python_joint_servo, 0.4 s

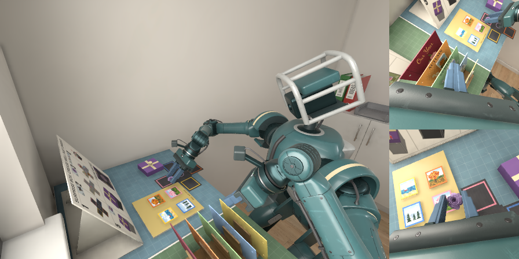R joints 70 42 -66 115 -131 79 50, 532 -117 62, 62 20 -76, 30 -95 0, 31. L joints 75 59 -28 120 -81 101 14, 407 225 245, 43 -42 -80, -70 -71 -1, 0. Torso joints 246. Base. Camera 576 591 624, -18 -89 -42, -98 18 3
right.servo_j([1.219, 0.730, -1.152, 2.014, -2.283, 1.379, 0.878])
right.gripper.move(0.031)
left.servo_j([1.303, 1.030, -0.486, 2.091, -1.420, 1.757, 0.248])
left.gripper.move(0.000)
torso.move(0.246)
base.move(0.000, 0.000, 0.000)

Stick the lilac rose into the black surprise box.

right.servo_j([1.140, 1.080, -1.095, 2.247, -2.169, 1.269, 0.825])
right.gripper.move(0.028)
left.servo_j([1.299, 1.032, -0.486, 2.094, -1.422, 1.755, 0.248])
torso.move(0.247)
